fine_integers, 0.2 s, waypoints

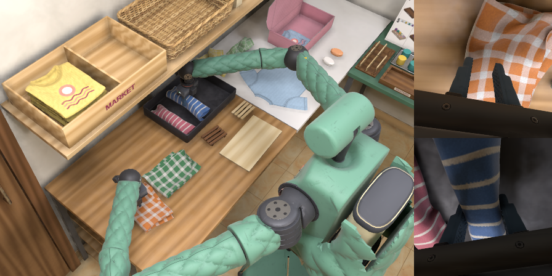R 889 -165 860, 0 -1 -100, 9 -100 1, 43. L 635 407 851, 1 0 -100, -14 -99 0, 30. Base. Camera -136 878 2474, 39 -46 -80, -73 -68 4
88903,-16537,86035,31295,1487,0,4316,63462,40698,85063,-31304,2152,-85,2995,0,0,0

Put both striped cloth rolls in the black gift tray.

88695,-14925,85182,31301,1494,3,3959,63473,40700,85115,-31307,2152,-96,2995,1,-2,1
